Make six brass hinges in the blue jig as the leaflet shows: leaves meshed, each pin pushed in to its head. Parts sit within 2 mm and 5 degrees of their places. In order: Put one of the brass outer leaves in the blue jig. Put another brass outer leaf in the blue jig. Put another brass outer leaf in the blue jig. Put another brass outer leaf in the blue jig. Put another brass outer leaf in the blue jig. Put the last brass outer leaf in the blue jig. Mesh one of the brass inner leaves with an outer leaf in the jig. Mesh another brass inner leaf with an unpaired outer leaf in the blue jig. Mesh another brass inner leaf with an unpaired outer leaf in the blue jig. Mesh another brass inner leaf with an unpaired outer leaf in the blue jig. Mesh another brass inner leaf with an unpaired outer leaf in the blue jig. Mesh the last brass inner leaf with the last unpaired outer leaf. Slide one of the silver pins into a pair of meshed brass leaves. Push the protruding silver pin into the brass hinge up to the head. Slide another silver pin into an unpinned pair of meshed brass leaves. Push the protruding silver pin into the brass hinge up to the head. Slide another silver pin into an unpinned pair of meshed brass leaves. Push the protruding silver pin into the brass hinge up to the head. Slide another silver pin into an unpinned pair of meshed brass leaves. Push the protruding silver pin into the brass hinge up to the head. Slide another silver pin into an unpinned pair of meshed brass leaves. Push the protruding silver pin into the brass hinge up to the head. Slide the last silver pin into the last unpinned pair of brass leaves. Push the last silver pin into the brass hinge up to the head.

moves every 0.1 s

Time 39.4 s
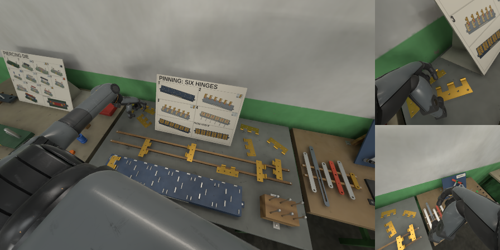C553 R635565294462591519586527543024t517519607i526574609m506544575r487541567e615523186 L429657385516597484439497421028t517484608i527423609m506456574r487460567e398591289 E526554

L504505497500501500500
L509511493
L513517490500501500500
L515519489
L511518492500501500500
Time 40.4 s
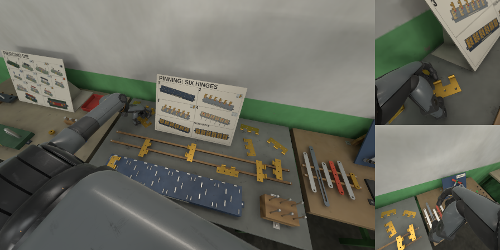C553 R635565294462591519586527543024t517519607i526574609m506544575r487541567e615523187 L435668381516597484438497422028t517484608i527423609m506456574r487460567e401595287 E526554

hold
hold
Lt500495500i500505500
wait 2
Lt500500499i500501500
Lt501498499i500503499m500500499r500500499
L500501500t501496499i500505499m500500497r500500497
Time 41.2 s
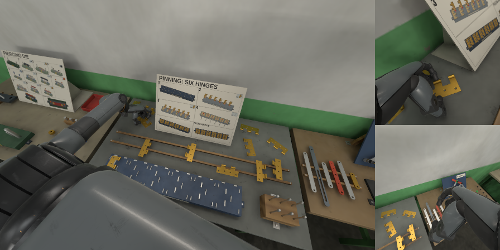C553 R635565294462591519586527543024t517519607i526574609m506544575r487541567e615523187 L435668381516597484438497422024t517482608i526426609m506456574r487460567e401595287 E526554

L500501500t501494499i500505499
Lt500493499i499506499m500500497r500500497
Lm500500497r500500497
Lm500500497r500500497
Lm500500497r500500497
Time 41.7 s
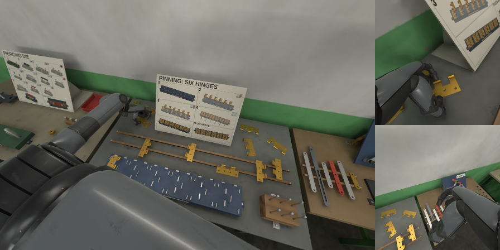C553 R635565294462591519586527543024t517519607i526574609m506544575r487541567e615523187 L435668381516597484438497422023t517482608i526427609m506456569r487460561e401595287 E526554

hold
Lm500500497r500499497
hold
hold
L500498500m500499498r500499498
L500495500
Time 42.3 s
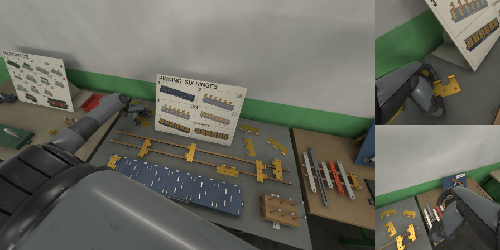C553 R635565294462591519586527543024t517519607i526574609m506544575r487541567e615523187 L435667381516597484438497422023t516481608i526427609m506456565r487458558e401595287 E526554

L500488498501501500500
L500480493501503500500
L501472484500506500500
L501466477500508500500
L502466469500511500500
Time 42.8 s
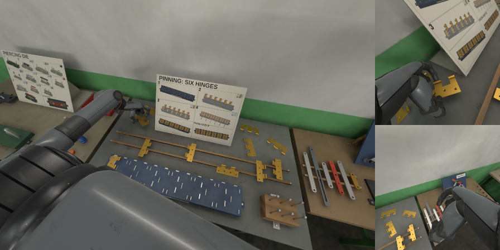C553 R635565294462591519586527543024t517519607i526574609m506544575r487541567e615523186 L435656375514598484432497427024t516481608i526427609m506455564r487458556e394590281 E526554

L502468463499514499500
L502473458499516499500
L503479454499516499500
L503486451499517500500
L503492449499518500500
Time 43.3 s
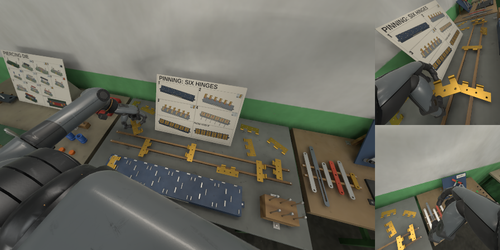C553 R635565294462591519586527543024t517519607i526574609m506544575r487541567e615523186 L436643352508598481414497448024t516481608i526427609m506455564r487458556e386582267 E526554

L503497449499519499500
L503500449499519499500
L503503449499518499500
L503506449499518500500t502493498m500500499r500499500
L503510450499518500500
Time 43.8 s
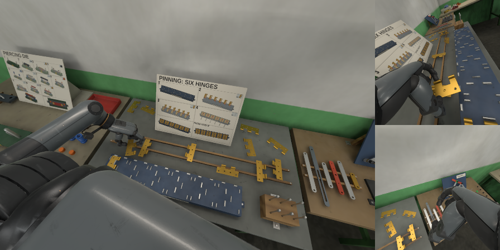C553 R635565294462591519586527543024t517519607i526574609m506544575r487541567e615523186 L437643327502598479403497476024t516481608i526427609m506455564r487458556e383578252 E526554

L503514451499517500500e498489480
L503516456499516500500e498490484
L503517464499513500500e499493488
L502513475499509499500
L501508485500506499500
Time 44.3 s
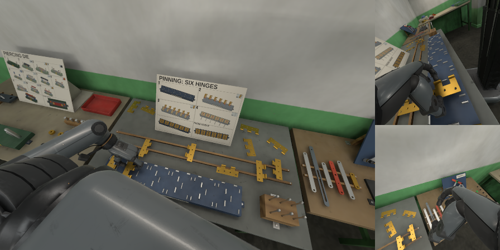C553 R635565294462591519586527543024t517519607i526574609m506544575r487541567e615523187 L439652304496598478400497505024t517481608i526427609m506455563r486457556e382574244 E526554

L500504493
L500501498
hold
L500500500
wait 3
L500502499
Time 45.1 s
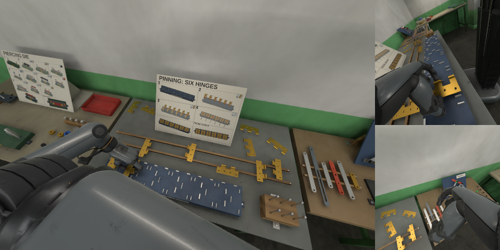C553 R635565294462591519586527543024t517519607i526574609m506544575r487541567e615523186 L439653302496598479400498508024t517481608i526427609m506455563r486457556e383574243 E526554

L501505499500501500500
L501507499501501500500
L500507499
L500505499
L500503499
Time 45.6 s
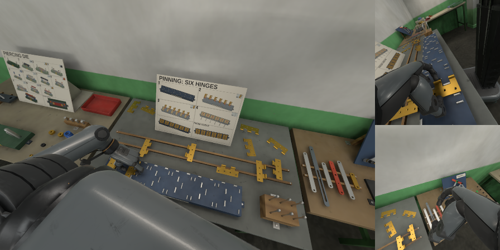C553 R635565294462591519586527543024t517519607i526574609m506544575r487541567e615523186 L439656301496598479400498509024t517481608i526427609m506455563r486457556e383575243 E526554

hold
hold
Lt502495499i500504499
Lt501498500i500502500
Lt500501500i500499500
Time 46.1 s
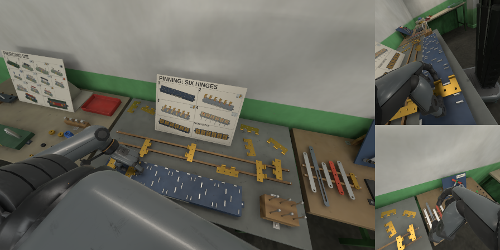C553 R635565294462591519586527543024t517519607i526574609m506544575r487541567e615523186 L439656301496598479400498509024t517482608i526427609m506455563r486457556e383575243 E526554

Lt500501500
Lt500502500i500497500
Lt500503500i500497500
Lt500503500i501496500
hold
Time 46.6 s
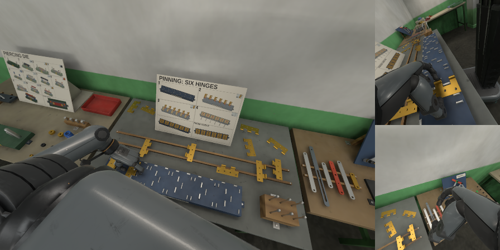C553 R635565294462591519586527543024t517519607i526574609m506544575r487541567e615523187 L439656301496598479400498509028t517485608i527425608m506455563r486457556e383575243 E526554

Li500497500
hold
Li500498501
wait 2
R497504502500501500500t500497500i500503500 L500498500
R493510504500502499500 L501495501
R486519508500504498500 L501488504m500501502r500501502
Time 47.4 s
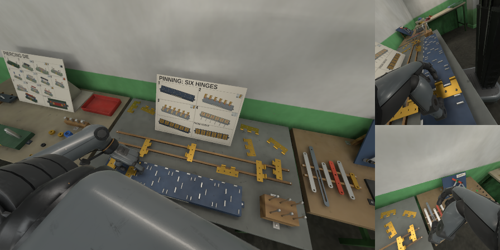C553 R633568295463591520587526541027t517516607i527576609m506544575r487541567e615523187 L439655302496598479400498509030t517485608i527421609m506455563r486457556e383574243 E526554

R481527512500506497500 L502480509i500501500m500500506r500502506
R476534515500508496500 L504474518m500499507r500503507
R472539517500509496500 L507470528m500500506r500502506
R471541519499509496500 L509469537m500500505r500500505
R471541519499509496500 L511470542m500501504r500500503
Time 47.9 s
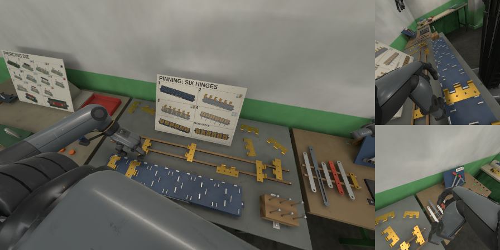C553 R620588304473593524594521527028t517516607i527577609m506544575r487541567e620529196 L443640315496598480400497509030t517485608i527422609m506456572r487460565e382574251 E526554

R471541519499509496500 L513473546
R471541518499509496500 L513476547m500500502r500500501
R471540518499510495500 L512478548m500500501e506498549
R471541517499509495500 L512480548e508496548
R472541517499509496500e499525547 L511483544
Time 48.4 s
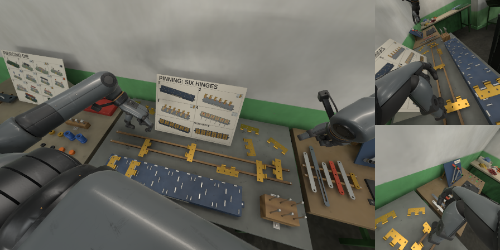C553 R606608313483595525598514512028t517516607i527577609m506544575r487541567e625542217 L449628337495598479400497509030t517485608i527422609m506456575r487460567e384574276 E526554

R472542517499509497500e495527546 L510485538
R474542516499508496500 L507489526
R475545514499508496500 L505494515
R476545514499507497500 L502497506
R477546514499507497500 L500499502
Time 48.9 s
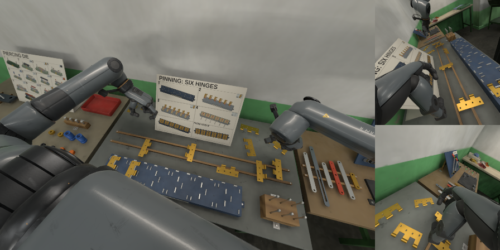C553 R592634322493597525600508496028t517516607i527577609m506544575r487541567e619558240 L452623350496598479400497509030t517485608i527422609m506456575r487460567e388574288 E526554

R478546513499507497500
R479545513499506497500
R481542512499506498500
R484536510499505498500
R489525506500503499500
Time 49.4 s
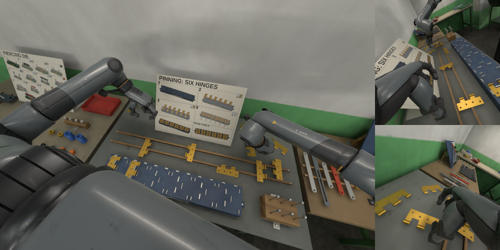C553 R582656328500597522599503485028t517516607i527577609m506544575r487541567e606573255 L452623350496598479400497509030t517485608i527422609m506456575r487460567e389574288 E526554

R494515503500502499500
R498507501
hold
R500500500
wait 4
R501506503
